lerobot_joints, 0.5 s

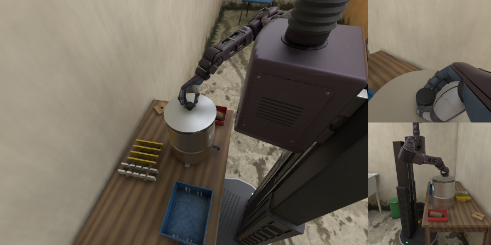R joints 48 72 -78 135 64 -29 48, 331 -82 316, -28 53 -80, 89 47 0, 25, tips 13 22 104, 18 59 106, 3 59 105, -10 53 102, -23 55 92. Torso joints 838. Base. Camera 70 342 810, 37 -52 -77, -87 -49 -8
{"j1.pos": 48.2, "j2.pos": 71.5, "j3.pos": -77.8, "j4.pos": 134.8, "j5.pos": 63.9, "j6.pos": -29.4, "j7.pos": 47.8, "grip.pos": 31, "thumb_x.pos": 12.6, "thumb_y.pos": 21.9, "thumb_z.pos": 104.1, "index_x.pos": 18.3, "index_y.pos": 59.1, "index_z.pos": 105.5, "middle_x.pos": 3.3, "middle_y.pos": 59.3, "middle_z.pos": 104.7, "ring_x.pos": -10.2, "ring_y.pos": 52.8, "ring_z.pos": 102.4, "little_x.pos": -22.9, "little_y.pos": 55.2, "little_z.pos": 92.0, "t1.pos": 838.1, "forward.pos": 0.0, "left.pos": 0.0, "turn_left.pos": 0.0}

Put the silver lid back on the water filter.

{"j1.pos": 46.4, "j2.pos": 70.8, "j3.pos": -79.0, "j4.pos": 132.4, "j5.pos": 64.0, "j6.pos": -26.8, "j7.pos": 45.5, "grip.pos": 12, "thumb_x.pos": 15.1, "thumb_y.pos": 40.6, "thumb_z.pos": 98.1, "index_x.pos": 17.5, "index_y.pos": 46.5, "index_z.pos": 102.3, "middle_x.pos": 3.7, "middle_y.pos": 51.6, "middle_z.pos": 102.0, "ring_x.pos": -10.2, "ring_y.pos": 52.8, "ring_z.pos": 102.4, "little_x.pos": -22.8, "little_y.pos": 56.0, "little_z.pos": 92.0, "t1.pos": 838.2, "forward.pos": 0.0, "left.pos": 0.0, "turn_left.pos": 0.0}
